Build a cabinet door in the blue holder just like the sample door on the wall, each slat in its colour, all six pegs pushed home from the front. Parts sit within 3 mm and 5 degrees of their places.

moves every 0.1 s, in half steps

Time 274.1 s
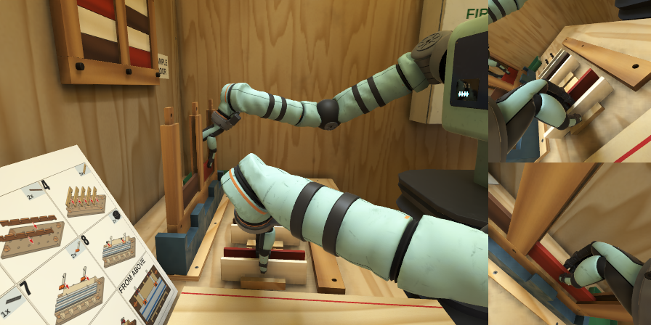C514 R474553457505600497400505507003t512531605i518547605m503547604e564521481 L510578373500600500491500400015t513475604i518447605m503447605e562538307

Lt500497501i501503500m500504500
Lt500496500
Lt500495500i500503500m500504499
Lt501493499m501505498
Lt501493499i500503500m501505498
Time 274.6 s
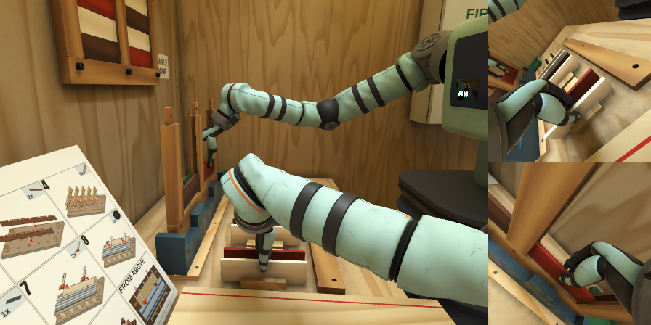C514 R474553457505600497400505507003t512531605i518547605m503547604e564521481 L510578373500600500491500400006t513470605i518450605m503451605e562538307

Lt501492498i500504499m501505498
Lt501491498i500505499
Lt500490497m500506497
hold
Lt499489496
hold
Rt499505499i500496499m500496499 L502492500
Rt500502500i500499500m500499500 L502468500
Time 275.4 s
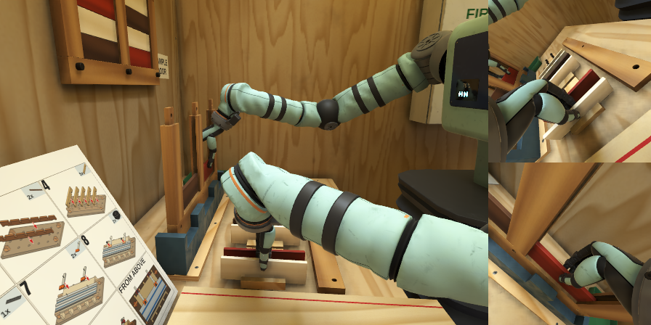C514 R474553457505600497400505507004t512530605i518547605m503546604e564521481 L510577374500600500491500400003t513468605i518451606m504452604e562538307

Rt500500499i500501500m500501500 L502442500e487484494
Rt500500499i500502500m500502500 L502436502500496500500
R502490498t500499500i500502500m500502500 L501444504502488500500
R502464498t500498500i500503500m500503500 L496458510504478503500
R505442497500498500500t500496500i500504500m500504500 L493470517503470505500
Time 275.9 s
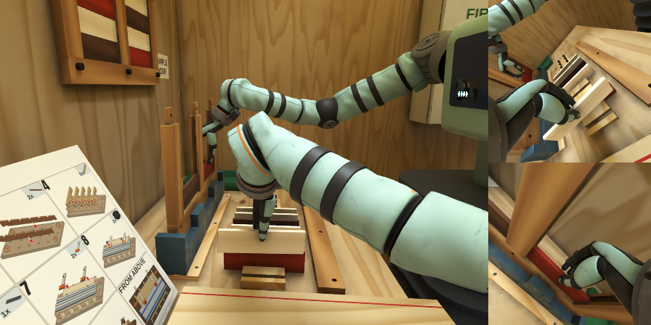C514 R474548457505600497400505507010t512528605i518550605m503550604e564520481 L509563375498600501503501400003t513468605i518451606m504452604e560534304

R507454495498486498500i500503500m500502500 L492472521503466505500
R510476491498472498500m500502501 L490466523506464503500
R516492491496464497500 L488462524506464503500
R522498490496464497500t501500500i499501500 L487458526504464503500
R527500486496464497500 L487452530504464503500e486496524
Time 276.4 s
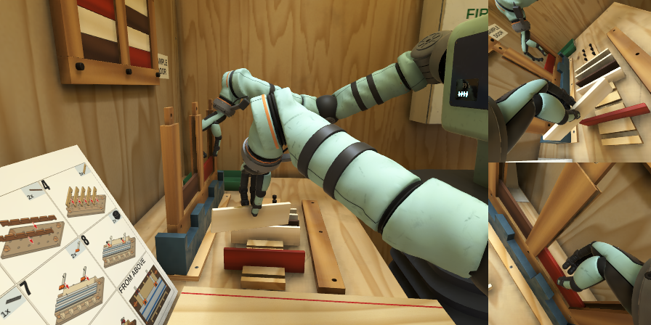C514 R477544455507600497402507482015t512525605i518553605m503552605e564518484 L505555381495600504533505406003t513468605i518451606m504452604e559534305

R529502483496464497500 L485448530504464503500e483494530
R536506482496464497500 L482442532504466503500
R538508480496466497500 L480440533504464503500
R540510478496466499500 L480436535504464501500
R544514479496464499500m501501500 L480432535504464501500
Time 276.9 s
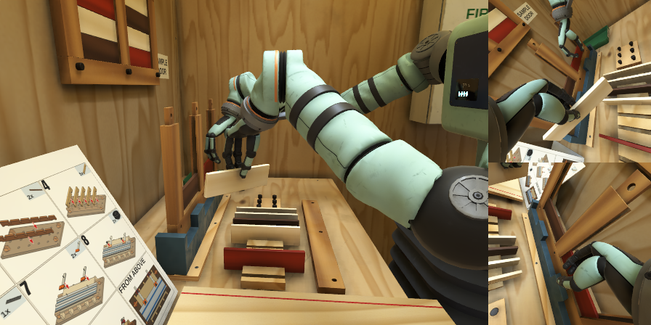C514 R488547449510599497415507447015t513525605i517553605m503552605e568521486 L499538392493600505566508425003t513468605i519451606m504452604e552529314

R546514477496464499500 L478428535502464498500
R546516477496464501500 L476426536502464498500
R546518477498464502500 L474424536502464498500
R546520477498464502500 L472424534502464498500
R547520475497464504500 L470424531501466496500
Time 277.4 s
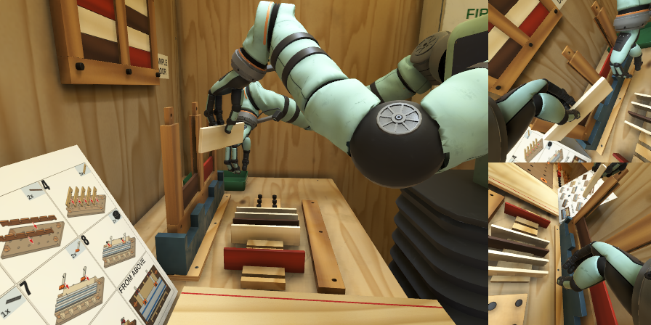C514 R500553443509600498438504421016t513525605i517553605m504553605e574526488 L490518402494600504587507452003t513468605i519451606m504452604e542515329

R546522477497466504500 L468424531499466496500
R544522479497466504500 L469424529499464496500
R542522479499464504500 L469428525499464496500
R540522480499464504500 L468436519497466495500e488408547
R536522482499464506500 L467444515497468495500e492398535
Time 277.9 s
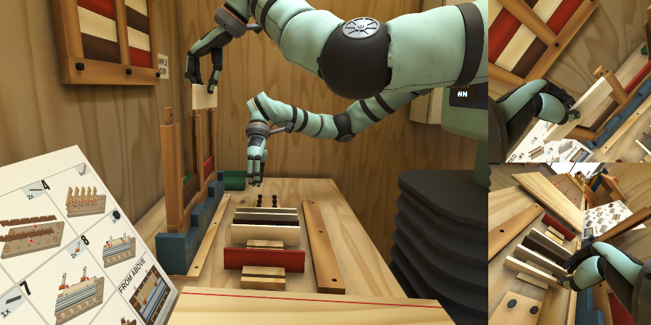C514 R511560438504600499468500405016t513525605i517553605m504553605e579531489 L481500409499600500599501483003t513468605i519451606m504452604e536493346

R529522483501466506500 L462458506498478498500
R525520486501468506500 L463474502500490500500
R516524491501476504500 L476488498
R509526493500486502500
R505516495500494500500e500510486
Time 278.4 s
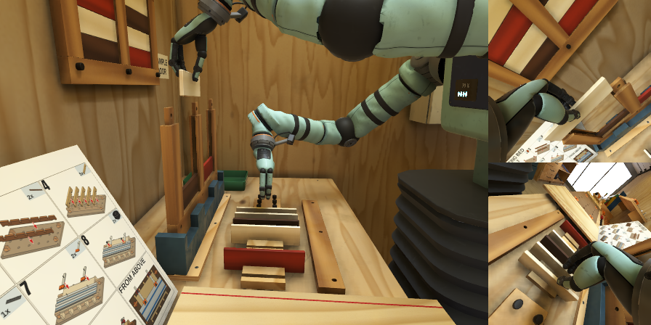C514 R515567436500600500490500400016t513525605i517553605m504553605e581535487 L474495410500600499600500491003t513468605i519451606m504452604e537481352

Re498506489
hold
hold
R502496500
hold
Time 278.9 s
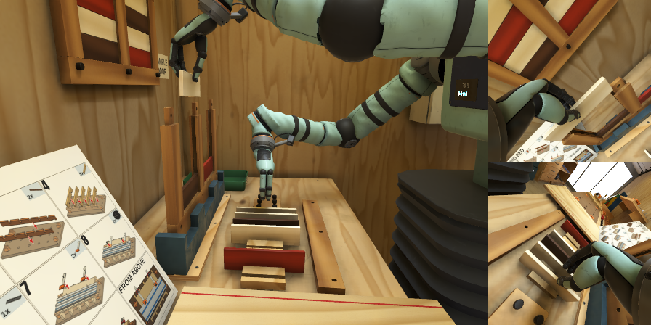C514 R515567436500600500490500400016t513525605i517553605m504553605e581535486 L474495410500600500600500490003t513468605i519451606m504452604e537481351

hold
L505496495
hold
hold
hold
R502512498 L492500499504502499500
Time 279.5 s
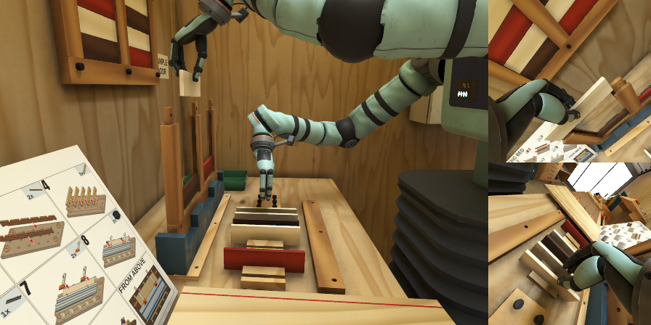C514 R515567436500600500490500400016t513525605i517553605m504553605e581535486 L474495410500600500600500490003t513468605i519451606m504452604e537481351

R502528498502498500500 L482504499507504497500
R501534496 L482506497505504497500
R501532496 L487506496505504497500
R502526498 L494508497
R502518498 L501510496
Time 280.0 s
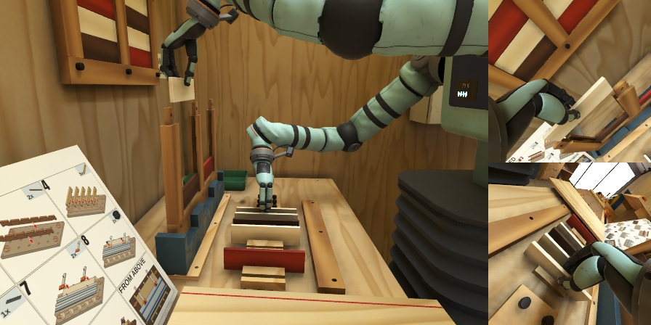C514 R515576436500600500491500400016t513525605i517553605m504553605e582538483 L470498410503600504599497487003t513468605i519451606m504452604e537480352

R502508498 L503514496
L503518496
L502524498
L503526496
L503524496
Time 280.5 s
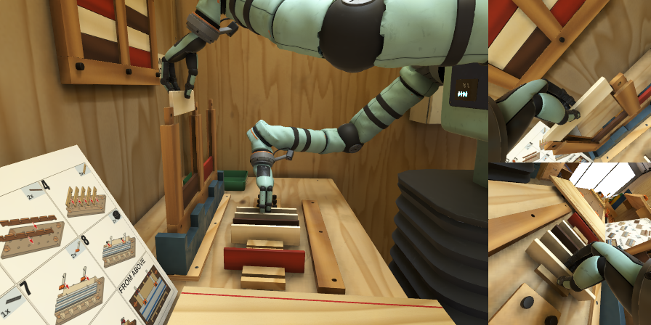C514 R515578436500600500491500400016t513525605i517553605m504553605e583539482 L470504410503600504599498487003t513468605i519451606m504452604e537485351

L505520497
L505520497
L503524496
L503548496
L503572496
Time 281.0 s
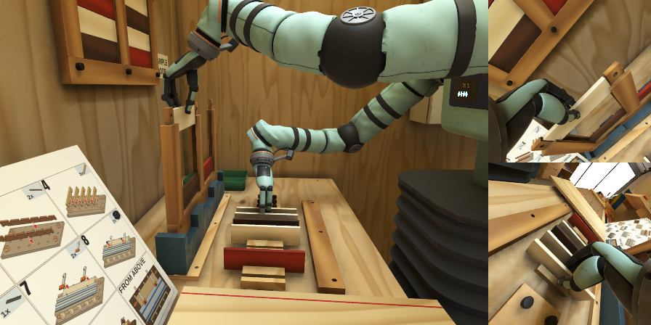C514 R515578436500600501491501400016t513525605i517553605m504553605e583539482 L470514410503600504599498487003t513468605i519451606m504452604e537491349

L502582498
L502582498
L505582497
L505578497
L504556499
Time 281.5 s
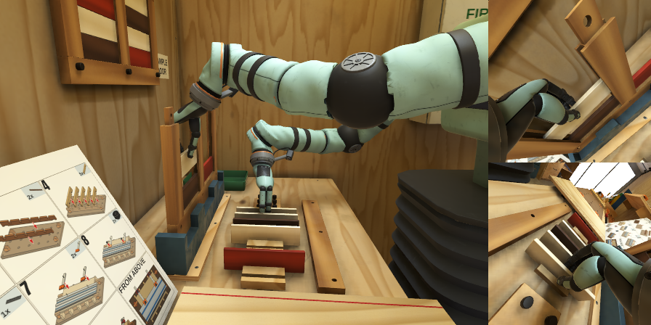C514 R515578436500600501491501400016t513525605i517553605m504553605e583539482 L470537410503600504599498487003t513468605i519451606m504452604e539503348

L502530498502500500500
L503510496
L503500496
hold
hold
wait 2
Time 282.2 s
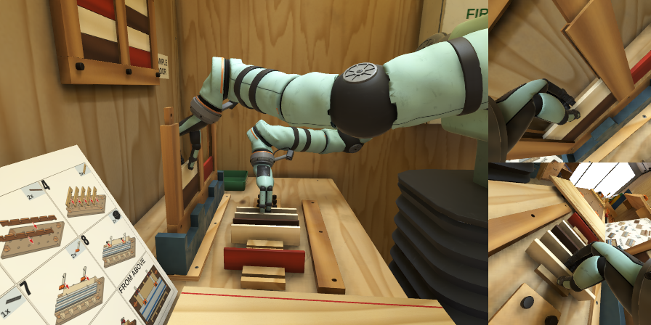C514 R515578436500600500491501400016t513525605i517553605m504553605e583539482 L470541410503600504599498487003t513468605i519451606m504452604e540505348

R503496496
hold
R501498496
hold
hold
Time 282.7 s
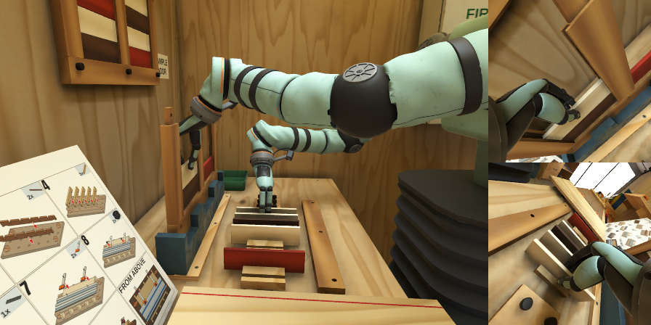C514 R515578435500600501491501400016t513525605i517553605m504553605e582539482 L470541410503600504599498487003t513468605i519451606m504452604e540505348

R502496498
Rt500505500i501497500m499496499
hold
Rt500506499m500496499
Rt501507499i500496499m500496499
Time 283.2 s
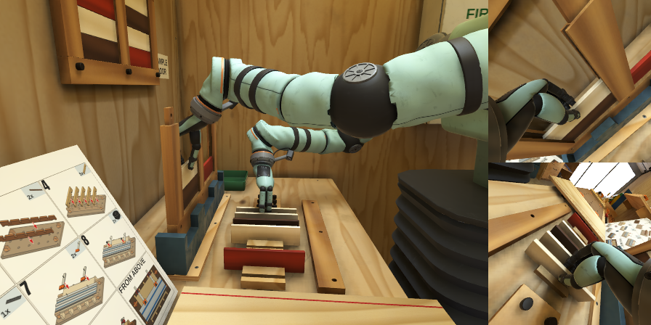C514 R515578435500600501491501400007t513530604i518550605m503549604e582539482 L470541410503600504599498487003t513468605i519451606m504452604e540505348

Rt501507499m500496499
Rt501507498i499496499
Rt500509497m501496499
Rt500509497
Rt500509497
Rm501495498
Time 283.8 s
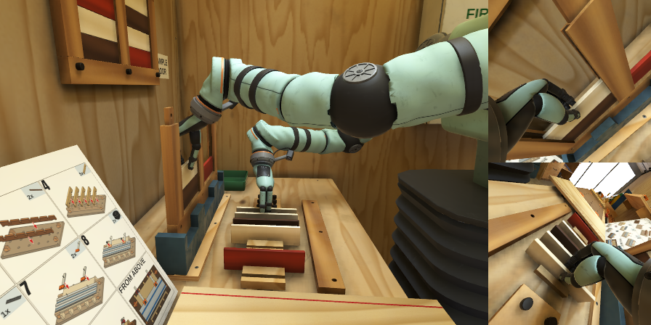C514 R515578435500600500491501400004t513532604i518549605m504549605e582539482 L470541410503600504599498487003t513468605i519451606m504452604e540505348

Rt499510497
hold
hold
R502466498 Lt500495498i500502499m500503498
R500438498 Lt500499500i500501500m500501500
R500438498500506502500 Lt500501500i500499500m500499500
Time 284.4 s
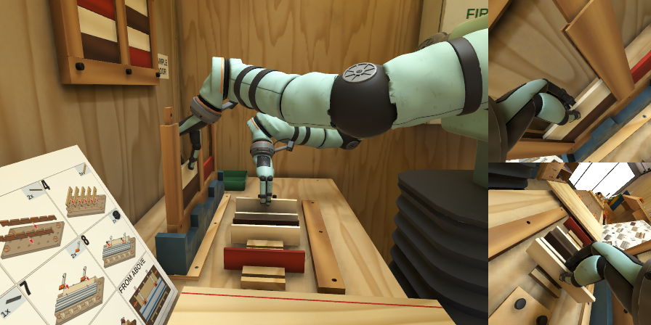C514 R515571435500600501491501400004t512533605i518549605m505549605e581536485 L470541410503600504599498487005t513469605i519451606m504452604e540505348

R498454500501512504500 L505492497t500501500i500498500m500498500
R495474505500522510500e513508504 L507466497t500502500i500497500m500497500e494482497
R493488507500530514500e527520498 L509444497500504500500t500502500i500497500m500497500
R491488507502532514500e527520498 L517454495500516498500t500505500i500497500m500496501
R490482509500534514500 L526480492499528494500i499498500m500498501
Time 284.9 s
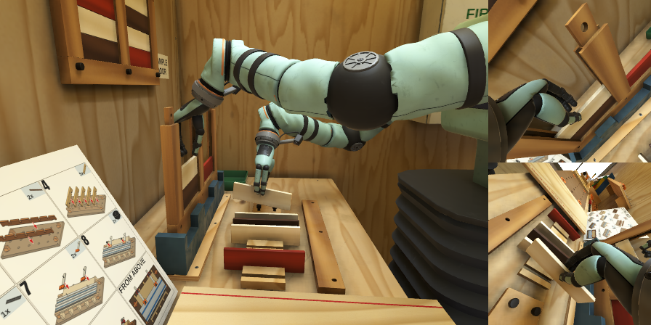C514 R512564437489599503466499406004t512533605i518549605m505549605e586538487 L472533410504600504598497479013t513473605i519447606m504447605e538502345

R488472508498534514500 L528496489499534492500
R486462510498534514500 L531500485499534492500i499500500
R486454512498536514500 L535506484501536494500
R486446512496536511500 L538510482501536494500
R484438511494536509500 L538514478501536494500
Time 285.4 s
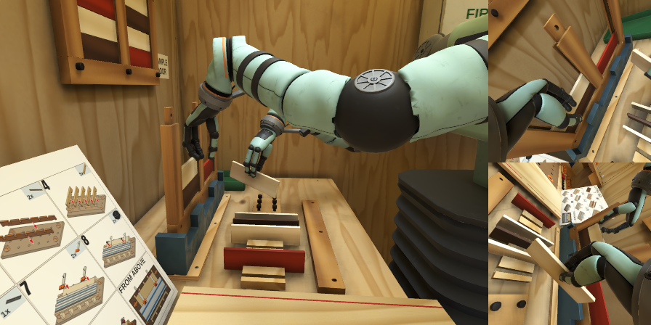C514 R507553441479598505437490423004t512533605i518549605m505549605e590539488 L481535406511599501585491448016t513475605i517447606m503447605e539507336

R482432513495536507500e484492497 L539518474503536494500
R479426515493536505500e474486496 L541524473503536494500
R477420514491534503500e466478498 L543526471503536494500
R475416514492534501500 L543528471503536496500
R475414516492536499500 L543532471504536499500
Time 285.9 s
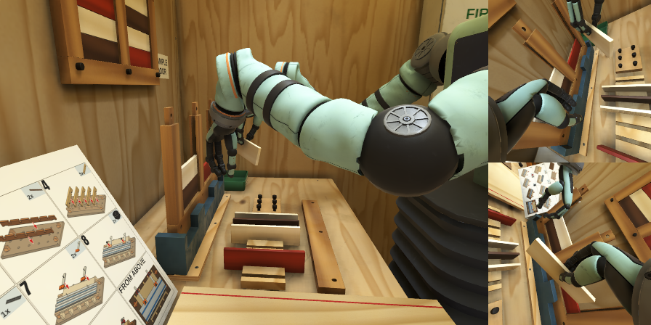C514 R501532446479598505415484449004t512533605i518549605m505549605e582534488 L493543399514599499562491422016t513475605i517447606m503447605e542516325

R473412518492536497500 L544534469504536499500
R471414517493536495500 L542534467504534501500
R469416517491536492500e443440490 L540536468504536501500
R466418519491534490500e443436486 L540536468504536503500
R466422521492534488500e446430485 L538536470503536505500
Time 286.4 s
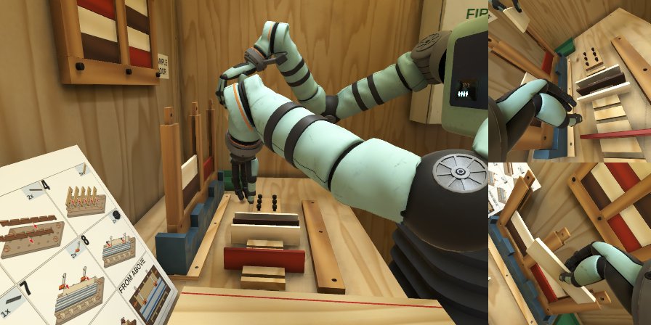C514 R492512451486599503403487478004t512533605i518549605m505549605e567518487 L503552391511599499536495407016t513475605i517447606m503447605e549525315

R466426521494534487500 L534536469503534505500
R464434520496534487500 L529532472505534507500
R462444518496530487500 L524530476505534507500
R461460514497522491500 L520528477503534509500
R462480508499512496500 L516526480501532508500
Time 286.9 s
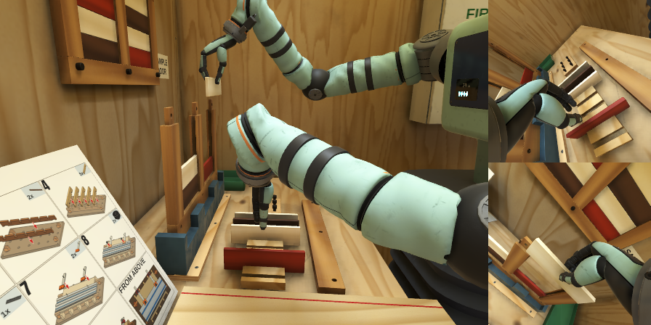C514 R481496456500600500400500508004t512533605i518550605m505549605e555499482 L510563384503600500500500400016t513475605i517447606m503447605e555531309

R477492502 L510526488501524506500
L505526495501514504500
L504516499500506502500
hold
hold
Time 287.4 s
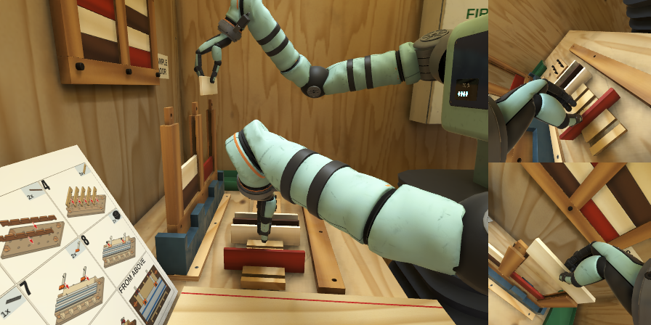C514 R479495456500600500400500509004t512533605i518550605m505549605e554497480 L511568383500600500491500400016t513475605i517447606m503447605e557533309

hold
R502496498
hold
L500496500
R504496501 L500496502
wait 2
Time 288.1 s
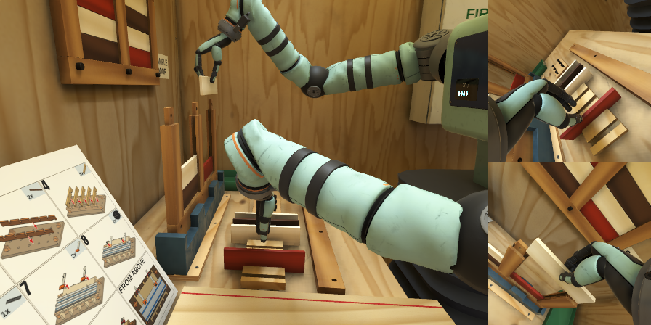C514 R479495456500600500400500509004t512533605i518550605m505549605e554497480 L510568383500600500491500400016t513475605i517447606m503447605e557533310

hold
R494498501500498500500 L502512498
R486502502502494502500 L502528498
R486506502502494502500 L504534499
R489508502500496502500 L502534498
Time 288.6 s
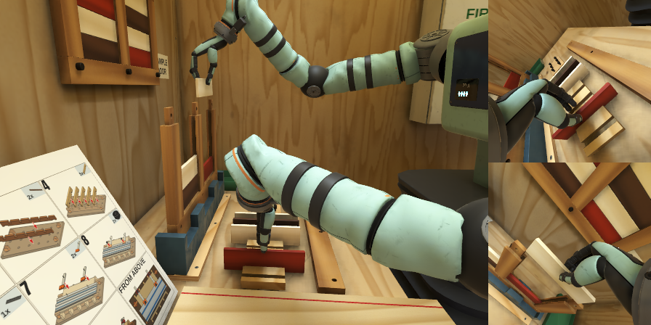C514 R475497457499600500400499506004t512533605i518550605m505549605e554497480 L510574383500600500491500400016t513475605i517447606m503447605e558535311

R496508501 L502526498
R502508500 L504518499
R504512499 L504508501
R502518498
R502524498
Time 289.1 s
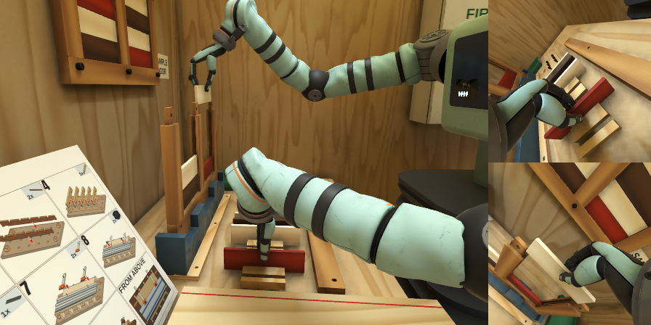C514 R475502457499600500400499505004t512533605i518550605m505549605e554499480 L510578383500600500491500400016t513475605i517447606m503447605e560537312

R502526500
R502524498
R504520499
R504518499
R504526499
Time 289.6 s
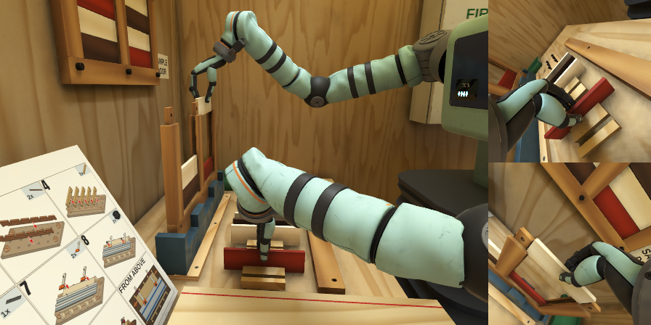C514 R475509457498600500400498505004t512533605i518549605m505549605e556504481 L510578383500600500491500400016t513475605i517447606m503447605e560537312

R502550498
R502572500
R502582500
R502582498
R502582498
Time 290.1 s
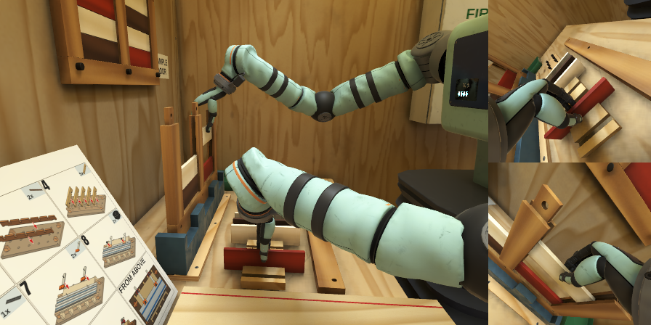C514 R475530457499600500400499505004t512533605i518549605m505549605e561515481 L510578383500600500491500400016t513475605i517447606m503447605e560537312

R504576501
R504554499
R502530498
R502512498
hold
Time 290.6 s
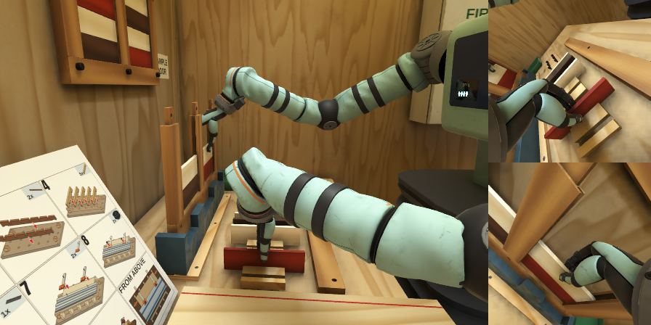C514 R475541457499600500400499505004t512533605i518549605m505549605e565521481 L510578383500600500491500400016t513475605i517447606m503447605e560537312

hold
hold
Lt500494499i501504499m500504499
hold
Lt500494499m500504499
Lt501495500i500503500m500504499
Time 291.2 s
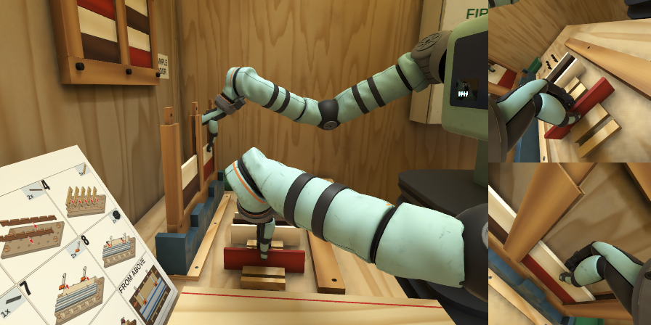C514 R475541457499600500400499505004t512533605i518549605m505549605e565521481 L510578383500600500491500400007t513470604i518450605m504450605e560537312

Lt501495500m500504499
Lt500494499i499503500m500504499
Lt500491498i499505499m500505499
Lt500490497m500505498
Lm500506497
Lt500490497
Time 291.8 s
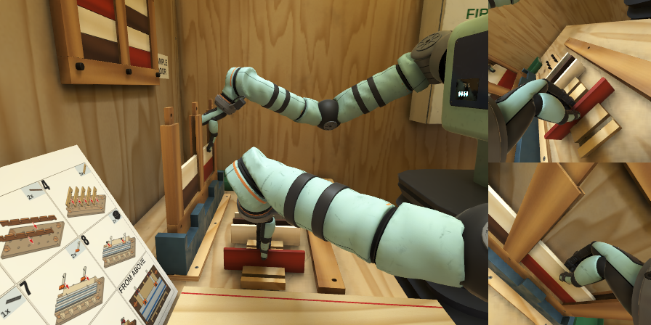C514 R475541457498600500400498505004t512533605i518549605m505549605e565521481 L510578383500600500491500400004t512468605i518452606m503452605e560537312

Lt500489496
hold
Rt499503499i500497499m500496498 L500494498
Rt500501500i500499500m500499500 L502468498
Rt500499500i500501500m500501500 L502440500
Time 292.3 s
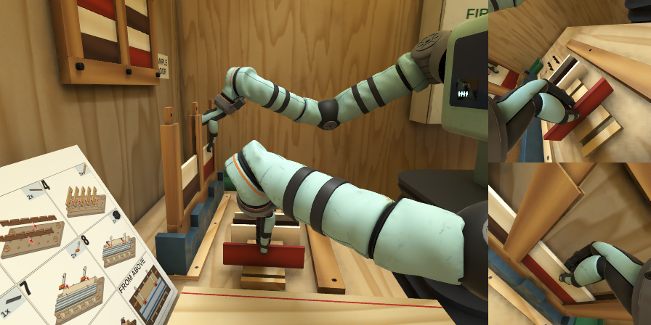C514 R475541457499600500400499505005t512531605i518550605m505549605e565521481 L510573383500600500491500400003t512468605i518452606m503452605e559536311

R502496498i500502500m500502500 L502434502500496500500e485482493
Rt500499500i500502500m500502500 L501442504502490502500
Rt500498500i500503500m500503500 L501456508503478505500
R504490499t500497500i500503500m500504500 L498466512503468505500
R504466499t500495500i500501500m500502500 L497468516503466505500
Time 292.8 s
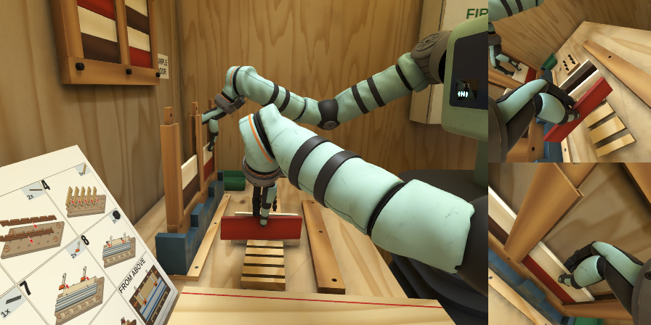C514 R475540457499600500400499505012t512529605i518553605m505553605e565521481 L510561385497600501510502401003t512468605i518451606m503452605e558533308

R506442499500498500500m499500500 L497466518503466505500
R513454494500486500500 L495462519505464505500
R520476487500472502500 L492456523505464505500
R525492486498466502500 L490452525503466505500
R525500482498464502500 L490448525503466505500e485494526
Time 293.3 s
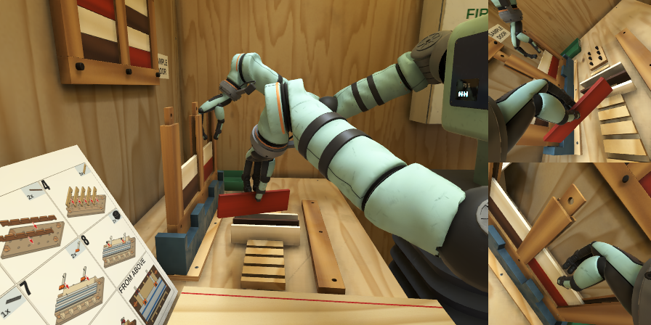C514 R479532454497600499401497484015t512525605i518553605m504553605e565519484 L507550391492600503542506410003t512468605i518451606m503452605e556532310

R528506478498464502500 L487444526506464503500
R529510474498464502500 L485440526506464503500
R531514471498464502500 L483436528504464503500
R532516469500466502500 L479432527504464501500
R534520467500466500500e512522492 L477430529504464499500
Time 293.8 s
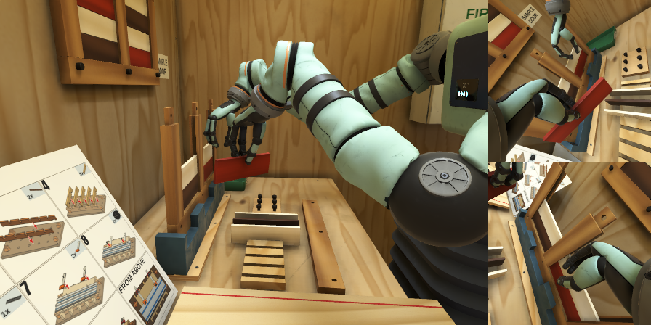C514 R487537446496600497412495452015t512525605i518553605m504553605e569523486 L501533399490599504570510430003t512468605i518451606m503452605e549527320

R537524464500464500500 L475428528504464499500
R537528462500464500500 L473424528502466498500
R537530462500464500500 L471424526503466496500
R537530460500464500500 L465424525503464496500
R540532458502464500500 L462424522501464496500
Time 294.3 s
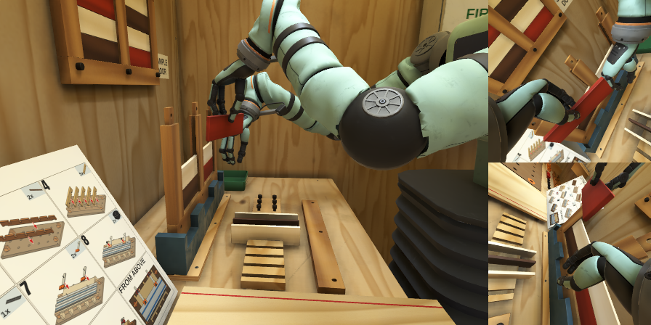C514 R497546436497600496434495425015t512525605i518553605m504553605e573529484 L492513407493600503590508458003t512468605i518451606m503452605e540512335

R538534458502464500500 L460426518499466494500
R538536458500466498500 L459428515499466494500e482410548
R537534460502466498500 L456436509499466494500e485402538
R537534462502464498500 L453442502499468494500e492404535
R535534461502464498500 L453460500499478496500e501424533
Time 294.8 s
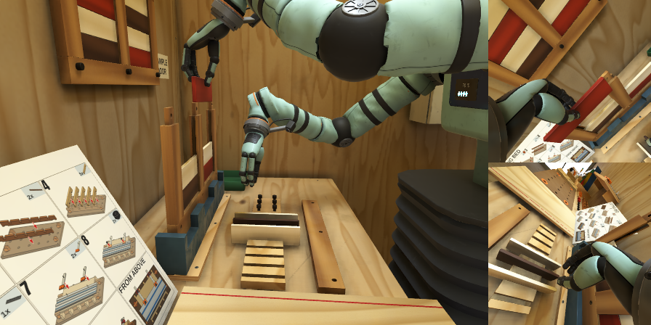C514 R507556425498600498463497407015t512525605i518553605m504553605e575534481 L479497410500600500599500487003t512468605i518451606m503452605e536487348

R532532465502464498500 L460478499500488500500
R530528469504466499500 L476490496
R527528472504468499500
R520530479502476498500 L501498496
R513530486500488498500
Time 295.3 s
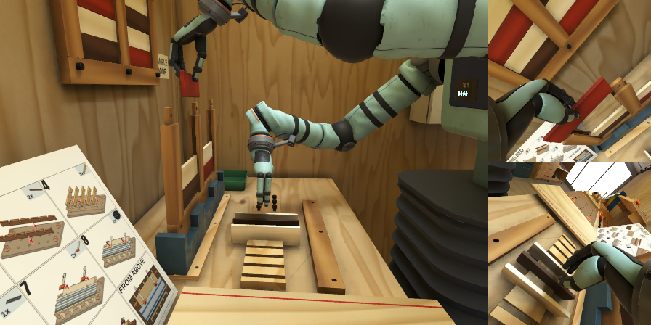C514 R513566418500600500490500401015t512525605i518553605m504553605e575536476 L474495410500600500600500491003t512468605i518451606m503452605e537481351

R507518493e505512485 L504496499500500500500
R504504499500498500500
hold
L503498496
hold
hold
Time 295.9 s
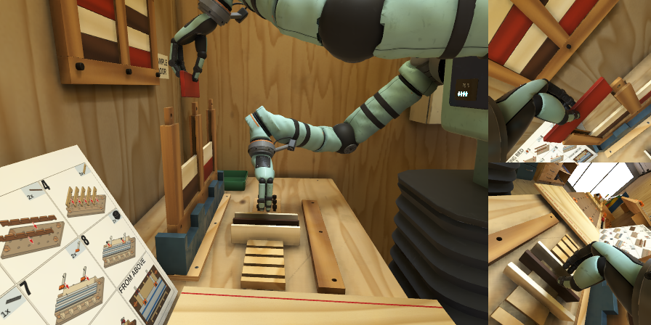C514 R513567418500600500491500400015t512525605i518553605m504553605e576538475 L474495410500600500600500491003t512468605i518451606m503452605e537481351

hold
L505496495
hold
hold
hold
R502512498 L494500499502504500500
